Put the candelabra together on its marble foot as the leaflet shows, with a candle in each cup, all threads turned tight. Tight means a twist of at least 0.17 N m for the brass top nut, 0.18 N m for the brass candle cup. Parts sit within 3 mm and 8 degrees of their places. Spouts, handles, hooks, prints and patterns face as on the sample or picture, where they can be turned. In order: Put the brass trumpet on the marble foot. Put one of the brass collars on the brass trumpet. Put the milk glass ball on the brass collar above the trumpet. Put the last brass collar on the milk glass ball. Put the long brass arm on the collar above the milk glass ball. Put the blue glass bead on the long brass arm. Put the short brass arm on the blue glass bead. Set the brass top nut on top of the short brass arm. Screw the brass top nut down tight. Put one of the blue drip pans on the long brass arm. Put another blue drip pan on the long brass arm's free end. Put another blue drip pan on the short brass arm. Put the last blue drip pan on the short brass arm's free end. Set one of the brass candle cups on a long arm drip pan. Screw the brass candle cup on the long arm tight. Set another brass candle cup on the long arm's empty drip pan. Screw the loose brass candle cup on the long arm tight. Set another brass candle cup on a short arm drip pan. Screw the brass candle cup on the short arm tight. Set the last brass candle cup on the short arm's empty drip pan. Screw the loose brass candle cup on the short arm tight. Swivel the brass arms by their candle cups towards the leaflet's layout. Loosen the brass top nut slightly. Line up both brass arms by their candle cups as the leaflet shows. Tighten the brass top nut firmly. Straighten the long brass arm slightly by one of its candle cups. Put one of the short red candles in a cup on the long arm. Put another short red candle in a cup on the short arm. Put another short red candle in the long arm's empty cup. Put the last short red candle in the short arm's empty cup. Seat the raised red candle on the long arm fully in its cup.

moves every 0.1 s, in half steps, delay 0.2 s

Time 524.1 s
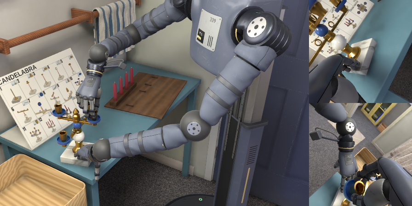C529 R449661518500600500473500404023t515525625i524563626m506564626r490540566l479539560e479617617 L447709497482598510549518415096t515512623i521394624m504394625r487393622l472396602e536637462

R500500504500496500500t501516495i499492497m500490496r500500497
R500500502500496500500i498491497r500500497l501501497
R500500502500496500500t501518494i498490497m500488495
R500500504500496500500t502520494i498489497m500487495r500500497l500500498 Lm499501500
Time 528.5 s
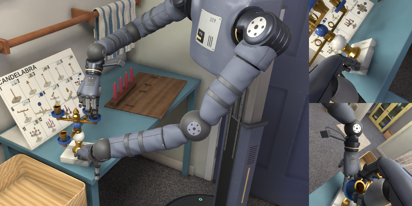C529 R449661520500600500485500401019t514529624i524563625m506563626r490543556l478542551e478615618 L447709497482598511549518415096t515512623i521394624m504394625r487393622l472396602e536637462

R496500498500502500500
R496500498500502500500
hold
Rt501518495i499492498m500491496
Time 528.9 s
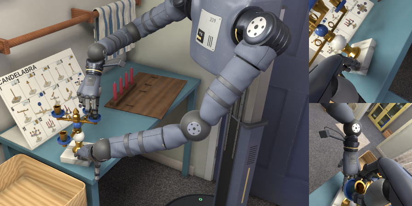C529 R449661520500600500483500401019t514528624i523563625m506563626r490543556l478542551e478615618 L447709497482598510549518415096t515512623i521394624m504394625r487393622l472396602e536637462

Rt501521493i499491497m500490495
Rt501523493i498490497m500489495
Rt501517495i498493498m500492497
Rt500506499i499498499m500497499
Rt500499500i500501500m500501500
Rt500498500i500502500m500502500 Lm501502501
Rt500497500i500503500m500503500
R498502500t500497500i500504500m500504500
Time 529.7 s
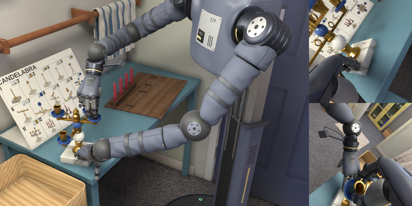C529 R449661520499600500482500402022t514526625i524564625m506564626r490543556l478542551e478616618 L447709497482598510549518415096t515512623i521394624m504394625r487393622l472396602e536637462

Rt500492499i500509500m500509500r500498504l501498503
Rt500494499l500499503 Lm500502501
Rt501497500m501505500r500498507l500499504
Rl500499502
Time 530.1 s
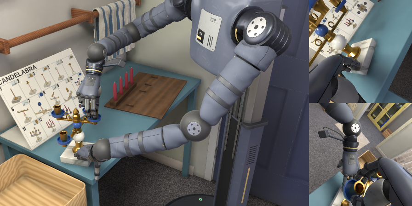C529 R449661520499600500482500402035t514521624i524571625m506571626r490542558l478541552e478616618 L447709497482598510549518415096t515512623i521394624m504393625r487393622l472396602e536637462

Rr500500504l501497504
Rt500501500r500500502l501498503
Rr500500502
Rr500500502l500500501
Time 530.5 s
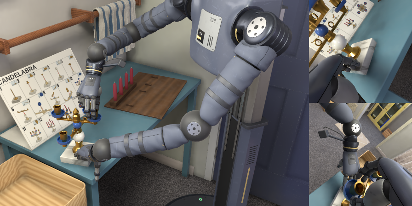C529 R449661520499600500482500402040t515519625i524574625m506574626r490541564l479539557e478616618 L447709497482598510549518415096t515512623i521394624m504393625r487393622l472396602e536637462

R498500502l500500501
R498496502
R498492500l500501501
R498484500
R498478500
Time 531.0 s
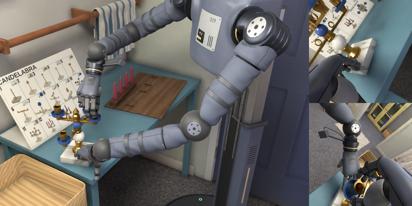C529 R449660520499600500482500402039t515520624i524574625m507574626r490540566l479538559e478615618 L447709497482598510549518415096t515512623i521394624m504394625r487393622l472396602e536637462

R498472500
R498472500
R498484500
hold
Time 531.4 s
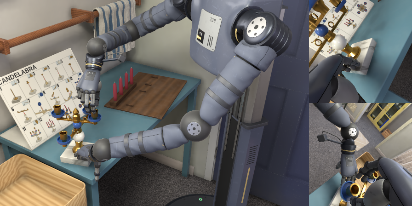C529 R449655520499600500482500402039t515520624i524574625m507574626r490541566l478539559e477614618 L447709497482598510549518415096t515512623i521394624m504394625r487393622l472396602e536637462

Lm500502501
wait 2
R498500500
R494500498500506498500
R490500493500512498500
R481500484500522500500
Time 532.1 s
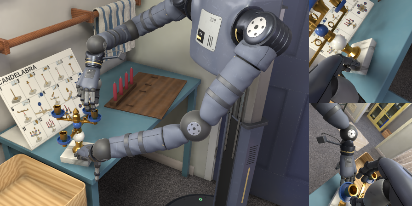C529 R449654520499600500482500402039t515520624i524574625m507574626r490541566l478539559e477613618 L447709497482598510549518415096t515512623i521394624m504394625r487393622l472396602e536637462

R472498476500536500500
R462498467500548500500
R455500460500558500500
R449504454500564500500
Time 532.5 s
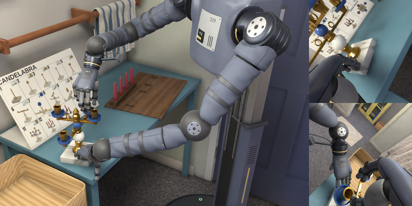C529 R446653517500600500465501406039t515520624i524574625m507574626r490541566l478539559e476615615 L447709497482598510549518415096t515512623i521394624m504394625r487393622l472396602e536637462

R444510449500566500500
R442518447500560502500
R444528447500552502500
R453532456500536500500
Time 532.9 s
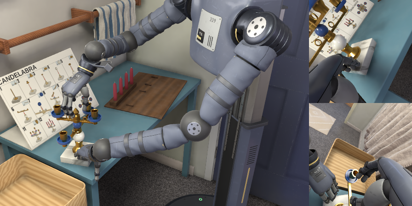C529 R437654508501600500431501428039t515520624i524574625m507574626r490541566l478539559e475622599 L447709497482598510549518415096t515512623i521394624m504394625r487393622l472396602e536637462

R466528471500518500500
R479520486
R492510495500502502500 Lm499503501
hold
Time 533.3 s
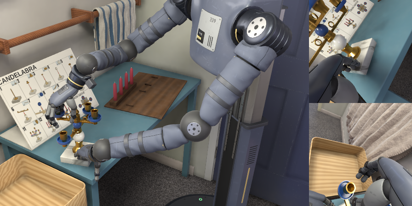C529 R425660497501600500411501455039t515520624i524574625m507574626r490541566l478539559e475625584 L447709497482598511549518415096t515512623i521394624m504393625r487393622l472396602e536637462

hold
R498502500
hold
hold
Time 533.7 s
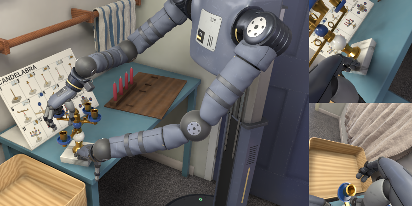C529 R425661497500600499410500456039t515520624i524574625m507574626r490541566l478539559e475625583 L447709497482598510549518415096t515512623i521394624m504394625r487393622l472396602e536637462

R496502500 Lm500503502
hold
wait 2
R498512500
R498524498 Lm500502501
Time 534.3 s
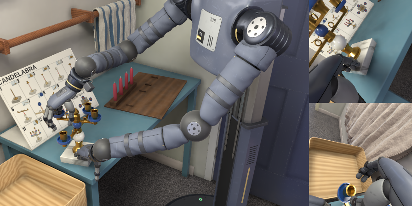C529 R424661497500600500410500456039t515520624i524574625m507574626r490541566l478539559e475625583 L447709497482598511549518415096t515512623i521394624m504394626r487393622l472396602e536637462

R500530498500498500500e502502502
R498530500
R496526502 Lm501502501
R498522500
